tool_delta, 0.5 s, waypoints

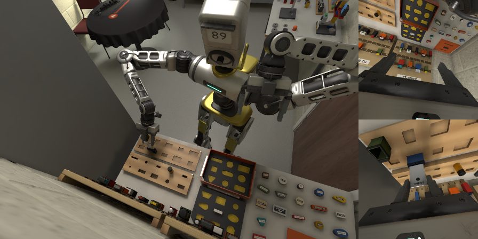R -283 847 405, -18 87 -46, 93 0 -37, 43. L 193 502 318, -15 85 -51, 96 0 -29, 110. Base. Camera 969, -11 84 53, 99 13 0

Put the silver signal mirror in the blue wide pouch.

R523500542500500500494 L500500500 B500500500
